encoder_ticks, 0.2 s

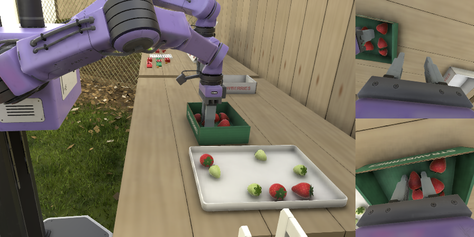R joints 117 18 56 83 -36 -85 76, 549 -77 27, 0 0 -100, 0 100 0, 32. L joints 132 15 48 75 -14 -94 69, 562 99 142, 0 0 -100, 0 100 0, 50. Torso joints 600. Camera 340 -865 364, 13 92 -38, 99 -13 3
3379,2258,2689,2992,1644,1085,2913,32,3554,2214,2594,2906,1887,973,2830,50,600

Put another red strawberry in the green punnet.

3368,2257,2686,2992,1630,1099,2910,31,3554,2214,2594,2907,1886,974,2830,50,600
